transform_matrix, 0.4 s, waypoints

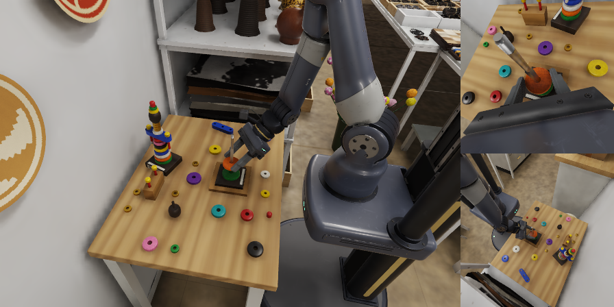R 406 -14 86, 61 35 -71, 50 -87 0, 53. Base. Camera 310 577 677, 12 -72 -68, -98 -19 2
matrix: 0.613 0.499 0.612 0.406 0.352 -0.867 0.354 -0.014 0.707 -0.002 -0.707 0.086; gripper: 0.053
base: 0.000 0.000 0.000

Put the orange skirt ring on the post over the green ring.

matrix: 0.610 0.506 0.609 0.406 0.358 -0.862 0.358 -0.014 0.707 0.000 -0.708 0.052; gripper: 0.066
